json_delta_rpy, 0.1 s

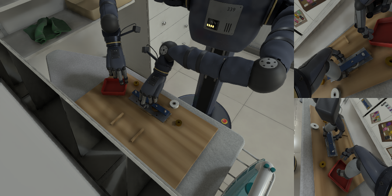R 434 -286 970, 0 0 -100, 76 65 0, 40, tips 15 20 124, 24 74 126, 6 74 125, -10 40 66, -21 39 60. L 460 -139 925, 0 0 -100, -99 17 0, 37, tips 15 -21 124, 24 -73 125, 6 -73 125, -10 -40 66, -21 -39 60. Base. Camera 859 129 1536, -52 -36 -78, -52 85 -5

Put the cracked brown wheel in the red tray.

{"right": {"grip": 0.42}, "left": {"position": {"x": 0.1, "y": 0.0, "z": -0.8}, "grip": 0.39}}
